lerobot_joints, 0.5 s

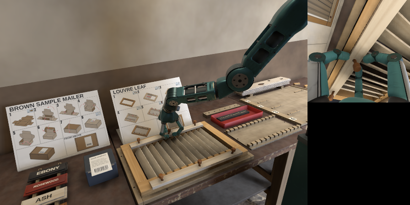R joints -60 25 52 -33 -55 -119, 351 382 841, -5 -1 -100, -98 -21 5, 32, tips 0 -32 138, 17 10 134, -17 10 134. Torso joints 824. Base. Camera -435 578 1369, 91 -15 -38, -19 -98 -8
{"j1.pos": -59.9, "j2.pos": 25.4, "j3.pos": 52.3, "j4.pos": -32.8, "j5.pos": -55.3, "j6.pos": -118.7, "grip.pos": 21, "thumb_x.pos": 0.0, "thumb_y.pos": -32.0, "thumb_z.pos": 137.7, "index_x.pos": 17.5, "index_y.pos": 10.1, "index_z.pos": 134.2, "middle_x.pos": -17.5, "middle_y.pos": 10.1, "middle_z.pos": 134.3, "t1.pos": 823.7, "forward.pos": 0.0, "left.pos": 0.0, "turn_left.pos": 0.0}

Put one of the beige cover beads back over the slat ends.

{"j1.pos": -60.1, "j2.pos": 25.3, "j3.pos": 53.0, "j4.pos": -32.6, "j5.pos": -55.9, "j6.pos": -119.0, "grip.pos": 11, "thumb_x.pos": 0.0, "thumb_y.pos": -18.6, "thumb_z.pos": 131.4, "index_x.pos": 10.1, "index_y.pos": 6.0, "index_z.pos": 128.8, "middle_x.pos": -9.4, "middle_y.pos": 5.8, "middle_z.pos": 129.1, "t1.pos": 823.7, "forward.pos": 0.0, "left.pos": 0.0, "turn_left.pos": 0.0}
